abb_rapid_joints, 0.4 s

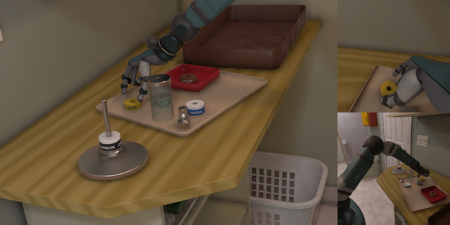R joints 9 36 93 5 42, 743 -69 43, 31 36 -88, 75 -66 0, 39, tips 15 10 124, 15 84 125, 7 43 74. Torso joints 530. Base. Camera 374 1159 565, 20 -89 -42, -98 -17 -10
MoveAbsJ [8.6,36.5,92.8,5.4,42.3], vmax, fine, tool0;
g_MoveTo 38.8;
Set_thumb [15.1,9.7,124.2];
Set_index [15.5,83.8,125.5];
Set_middle [6.6,43.3,74.4];
Set_torso [529.8];
Set_base [0.0,0.0,0.0];

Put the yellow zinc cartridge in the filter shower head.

MoveAbsJ [8.6,38.7,93.0,3.0,42.3], vmax, fine, tool0;
g_MoveTo 38.7;
Set_thumb [15.1,9.8,124.2];
Set_index [15.5,84.0,125.4];
Set_middle [6.6,43.3,74.6];
